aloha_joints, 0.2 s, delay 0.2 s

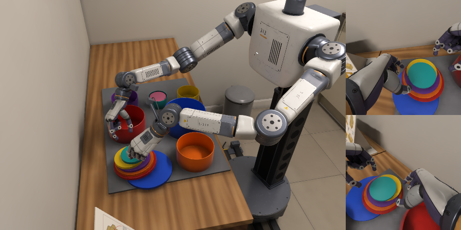R joints 56 12 -29 48 56 -60 6, 749 -101 127, -12 47 -87, 98 19 -3, 32, tips 15 14 124, 15 80 125, 6 44 74, -10 40 66, -22 39 60. L joints 66 15 -70 63 42 -58 64, 731 32 132, 2 -30 -95, -99 -15 3, 39, tips 15 -9 124, 15 -83 125, 6 -43 75, -10 -41 66, -21 -39 60. Torso joints 766. Base. Camera 952 745 935, -35 -68 -64, -89 46 -1
[1.158, 0.265, -1.214, 1.100, 0.737, -1.016, 1.118, 0.41, 0.015, -0.009, 0.124, 0.015, -0.083, 0.125, 0.006, -0.043, 0.075, -0.010, -0.041, 0.066, -0.021, -0.039, 0.060, 0.974, 0.206, -0.511, 0.830, 0.975, -1.043, 0.113, 0.34, 0.015, 0.014, 0.124, 0.015, 0.080, 0.125, 0.006, 0.044, 0.074, -0.010, 0.040, 0.066, -0.022, 0.039, 0.060, 0.766, 0.000, 0.000, 0.000]

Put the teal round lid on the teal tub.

[1.130, 0.267, -1.212, 1.115, 0.682, -1.013, 1.204, 0.21, 0.016, -0.024, 0.123, 0.016, -0.067, 0.124, 0.006, -0.043, 0.072, -0.010, -0.041, 0.063, -0.021, -0.039, 0.058, 0.985, 0.162, -0.509, 0.736, 0.984, -0.990, 0.059, 0.34, 0.015, 0.015, 0.124, 0.015, 0.079, 0.125, 0.006, 0.044, 0.074, -0.010, 0.040, 0.066, -0.021, 0.039, 0.060, 0.766, 0.000, 0.000, 0.000]
